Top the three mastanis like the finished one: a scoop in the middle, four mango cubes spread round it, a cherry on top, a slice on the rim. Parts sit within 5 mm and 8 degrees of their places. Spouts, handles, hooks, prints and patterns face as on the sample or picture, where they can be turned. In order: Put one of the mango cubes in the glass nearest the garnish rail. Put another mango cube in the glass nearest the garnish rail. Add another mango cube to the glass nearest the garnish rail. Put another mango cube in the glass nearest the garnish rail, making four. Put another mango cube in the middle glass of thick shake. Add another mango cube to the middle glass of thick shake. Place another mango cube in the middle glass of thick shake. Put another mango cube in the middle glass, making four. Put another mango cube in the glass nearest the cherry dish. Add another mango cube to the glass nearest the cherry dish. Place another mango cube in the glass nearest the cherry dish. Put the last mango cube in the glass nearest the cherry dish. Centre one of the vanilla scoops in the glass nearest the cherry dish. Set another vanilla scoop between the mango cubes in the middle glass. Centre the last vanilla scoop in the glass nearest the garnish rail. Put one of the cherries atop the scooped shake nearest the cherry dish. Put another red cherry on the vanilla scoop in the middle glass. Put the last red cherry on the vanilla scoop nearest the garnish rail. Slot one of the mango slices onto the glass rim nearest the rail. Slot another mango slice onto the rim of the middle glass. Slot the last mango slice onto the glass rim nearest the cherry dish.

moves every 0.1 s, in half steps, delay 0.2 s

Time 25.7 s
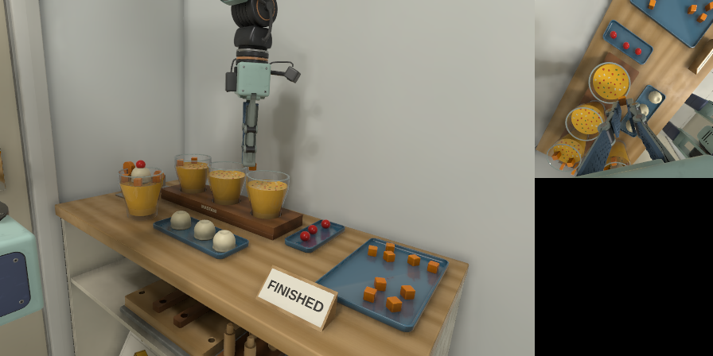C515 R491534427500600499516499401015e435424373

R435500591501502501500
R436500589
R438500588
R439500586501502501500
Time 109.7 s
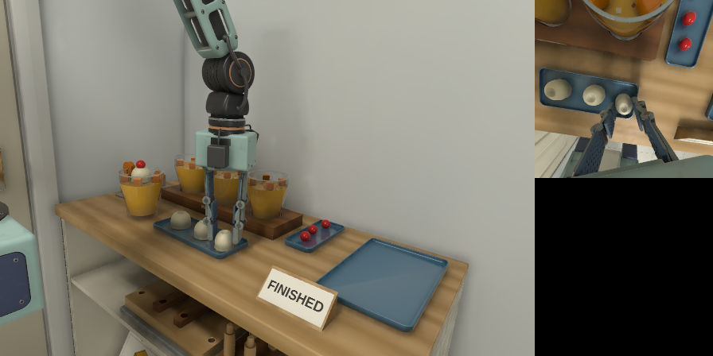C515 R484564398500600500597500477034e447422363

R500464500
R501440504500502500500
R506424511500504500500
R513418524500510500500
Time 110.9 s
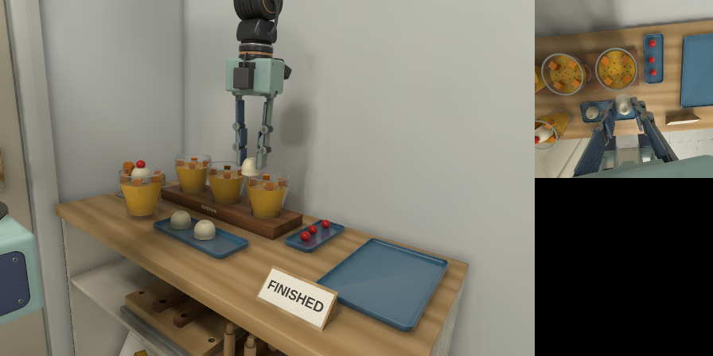C515 R496532419500600500587500450033e442420364

R521502538501512499500
R510500516
hold
R500500500
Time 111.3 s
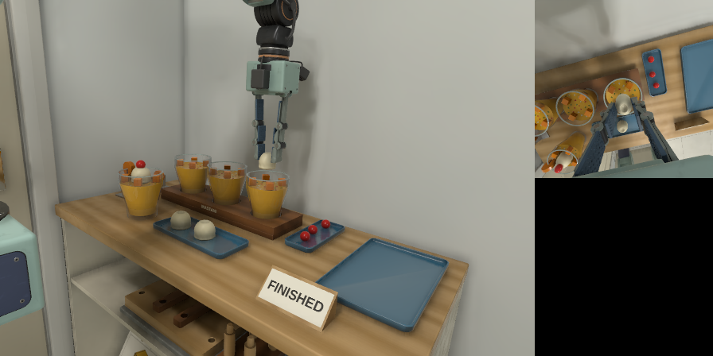C515 R504532432500600499579499438033e447428374

hold
R500504500
R499518499
R500534500
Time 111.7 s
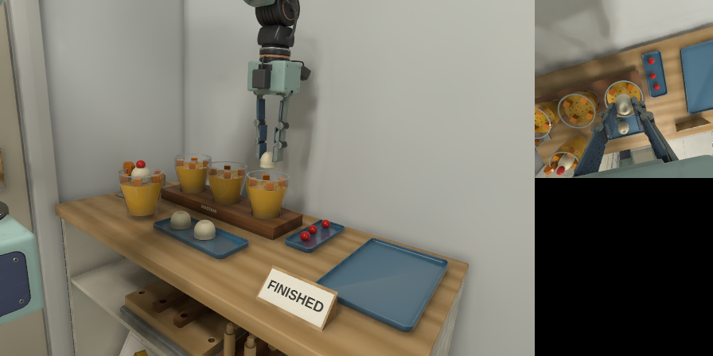C515 R504532432500600500579500438033e447428374

R500542500
R500540500
R500526500
R500512500501500501514
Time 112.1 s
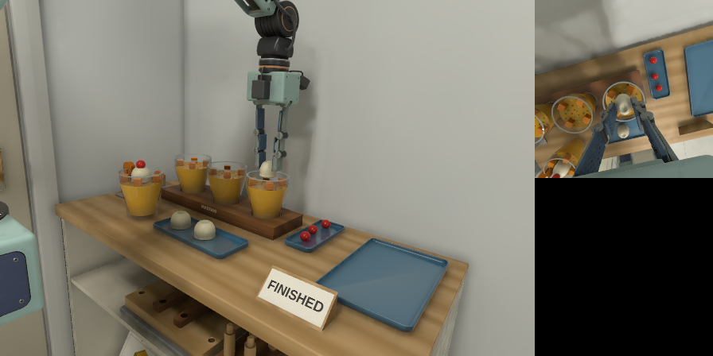C515 R504538432500600500579499438033e448430376

hold
R500500500
hold
hold
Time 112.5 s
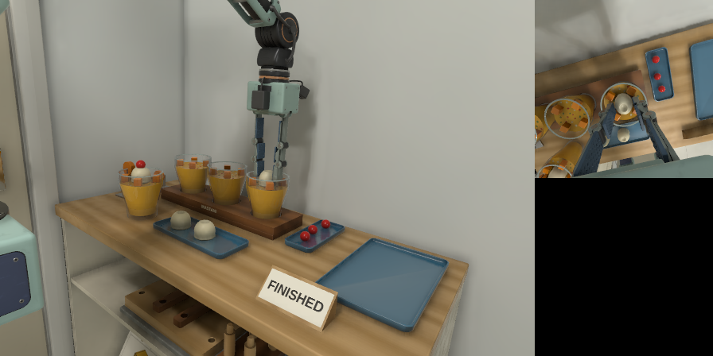C515 R504542432499600500579500438044e449431377

hold
R500484500
R499468499500500500507
R487454490
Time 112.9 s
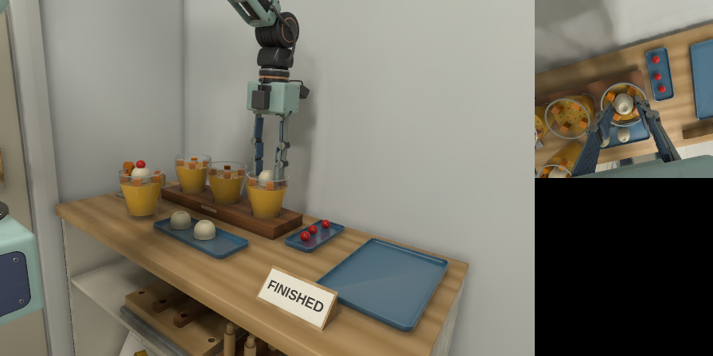C515 R504541432499600500579500438047e449431377

R473456479
R449474463
R433500451
R428514445499500499500
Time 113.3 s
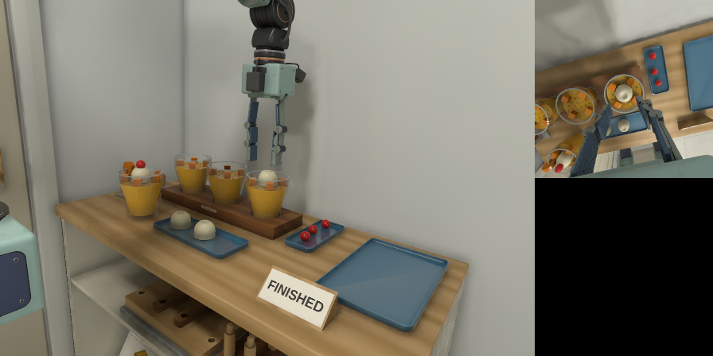C515 R500532429500600500579500438054e446427372

R431522448
R439540456
R448560462
R455570466
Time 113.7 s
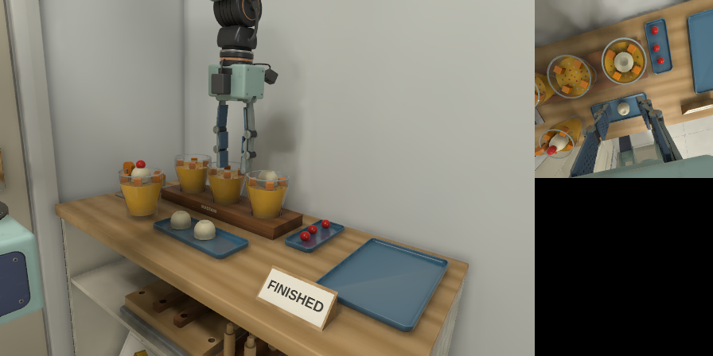C515 R484536418501600500579500438054e437418362

R460568469
R470552476
R482532487
R492516494
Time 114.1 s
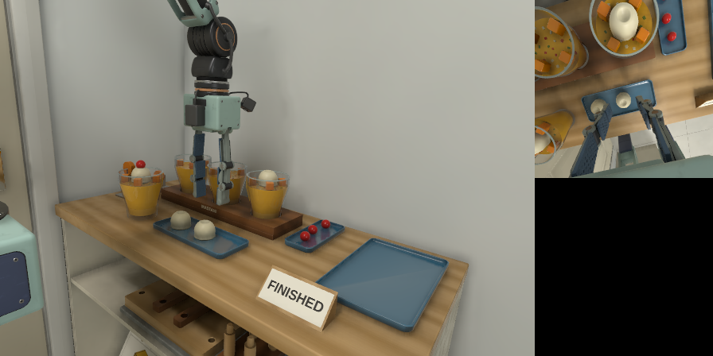C515 R475551411501600500579499438054e436418362

hold
hold
hold
R499514501
R499528501
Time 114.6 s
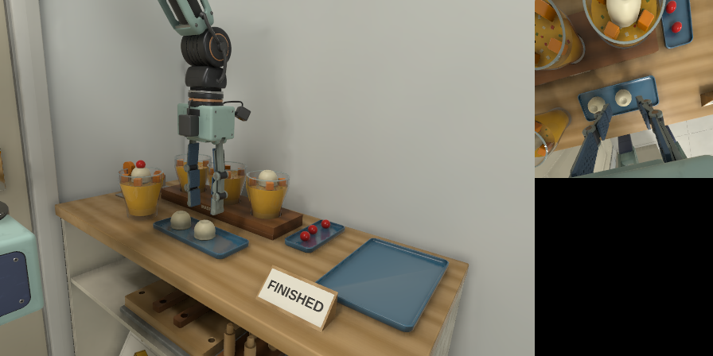C515 R473554409500600500579500438054e436419363

R500536500
R501536501
R500530500
R500522500
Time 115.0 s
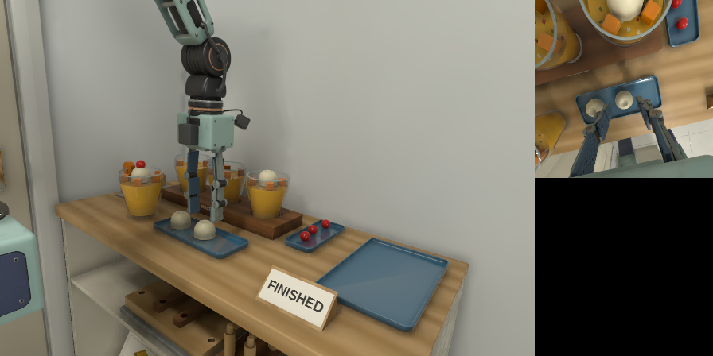C515 R473559410500600500579500438054e438421367

R500512500
R500506500
hold
hold
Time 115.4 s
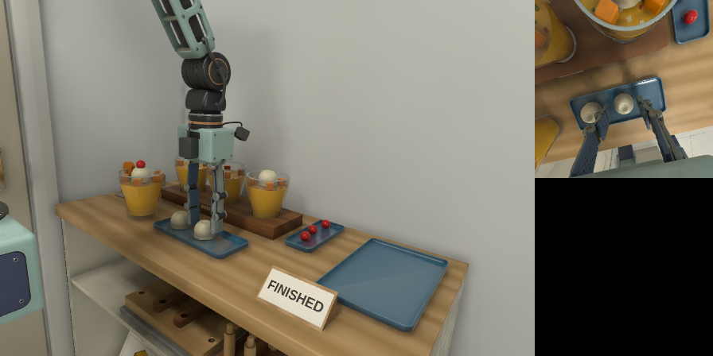C515 R473564410500600500579500438054e440423370

R500500500500500500477
hold
hold
hold
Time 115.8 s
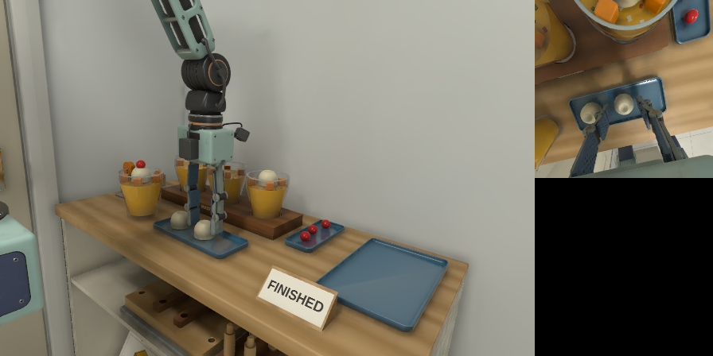C515 R473564410500600500579500438052e440423370

hold
hold
hold
hold
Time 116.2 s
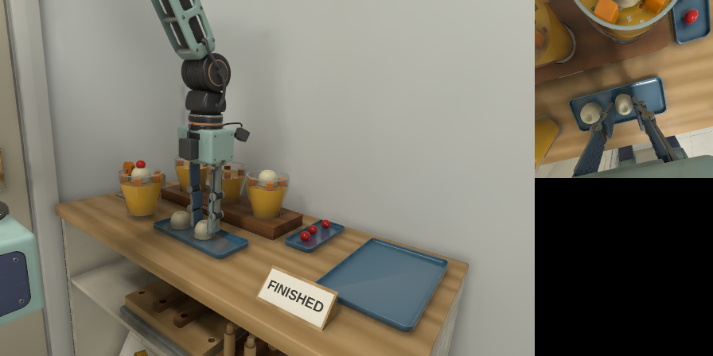C515 R473564410500600500579500438035e440423370

R500500500500500500497
hold
hold
hold
hold
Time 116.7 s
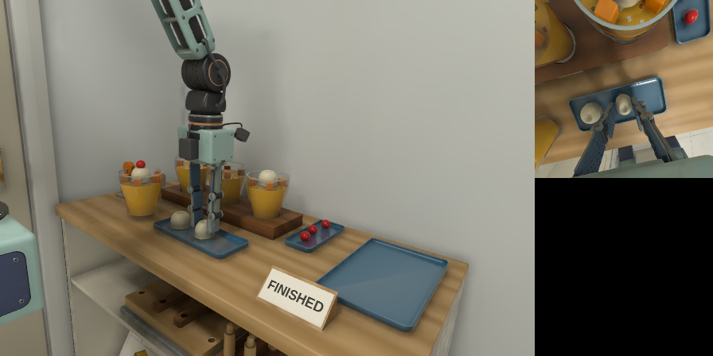C515 R473564410500600500579500438033e440423370

R500482500
R500462500
R500438506
R503422514
R506414531
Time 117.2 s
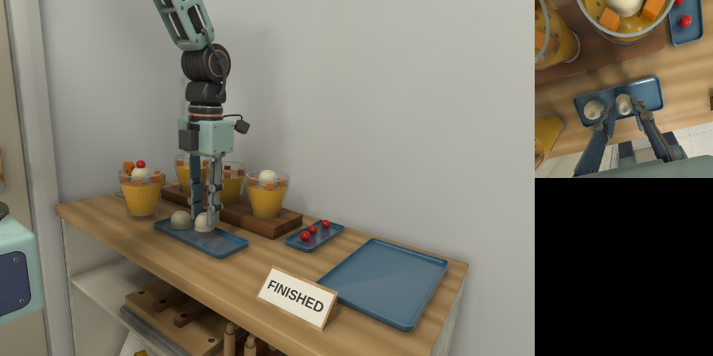C515 R473559410500600500579500438033e438421368

R507416547
R509428565
R511438582
R513456595
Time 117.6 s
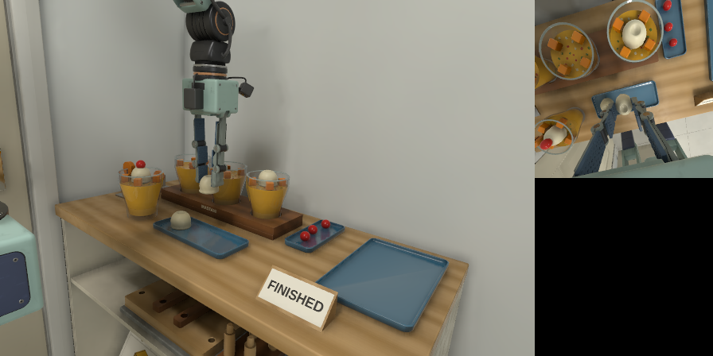C515 R474540418501600500579500438033e434417361

R514474599e510534561
R514488599501500501500e511542565
R513496592
R510500566
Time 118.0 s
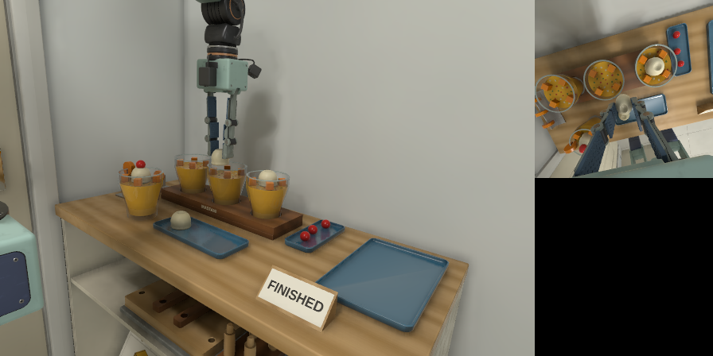C515 R477532438500600499579500438033e435422370

R507502544
R503502520
hold
hold
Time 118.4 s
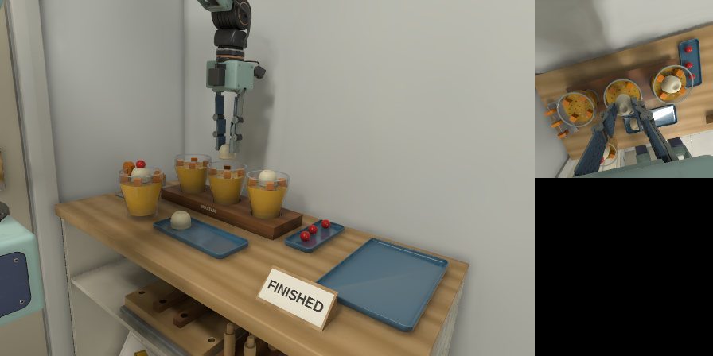C515 R479532451500600499579500438033e438430380

hold
R500518500
R501536501
R500544500
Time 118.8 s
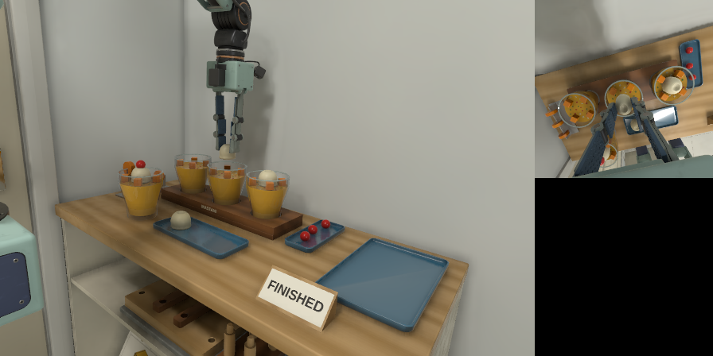C515 R479532451500600500579500438033e438430381

R500538500
R500526500
R500512500500500500514
hold
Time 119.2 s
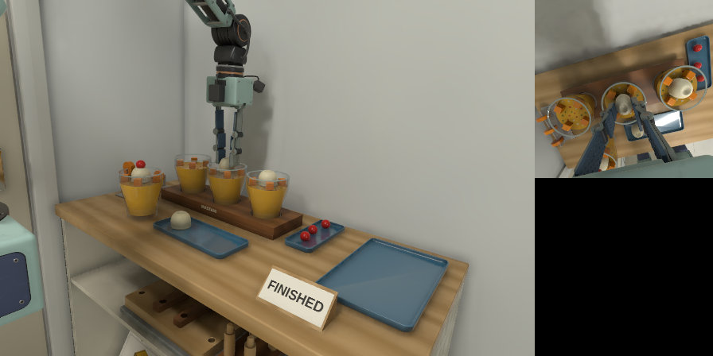C515 R479541451500600500579500438033e439432383

R500500500
hold
hold
hold
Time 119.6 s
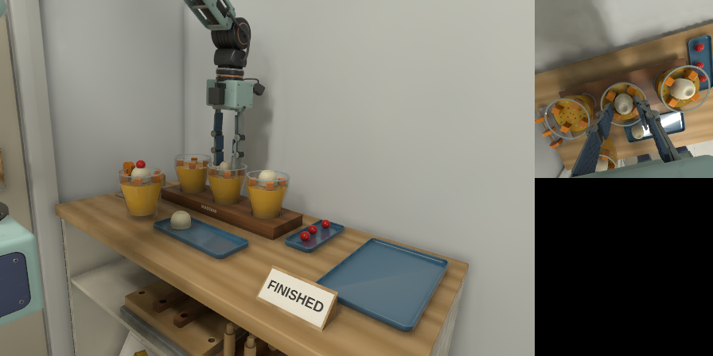C515 R479542451500600500579500438047e439433384

R500484500
R500468497500502500507
R493454487501506499500
R484452476500510500500
R470466459500520500500
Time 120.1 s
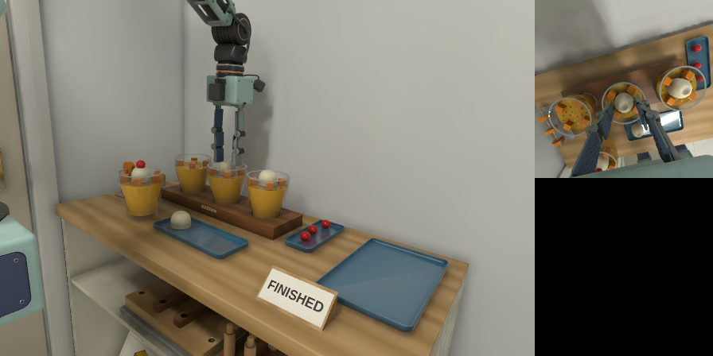C515 R479538451500600500578500438047e438432382

R460490443500528500500
R455500432500532500500
R453502428499534501500
R453506428499536501500
